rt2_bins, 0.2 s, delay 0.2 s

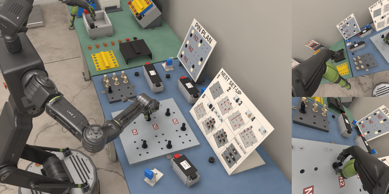R 497 -341 36, 1 0 -100, 75 67 1, 28, tips 15 25 124, 24 68 125, 6 68 125, -10 41 65, -22 40 58. L 360 35 434, 0 0 -100, -100 0 0, 96, tips 15 12 123, 21 -106 124, 4 -106 125, -13 -107 122, -28 -104 102. Base. Camera -74 -1247 1174, 38 62 -69, 85 -53 0

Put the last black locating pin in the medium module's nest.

0 121 156 142 129 129 128 182 128 128 128 128 128 128 128 128 128 128 128 128 128 128 128 128 128 128 128 128 128 0 128 128 128 128 128 128 128 128 128 128 128 128 128 128 128 128 128 128
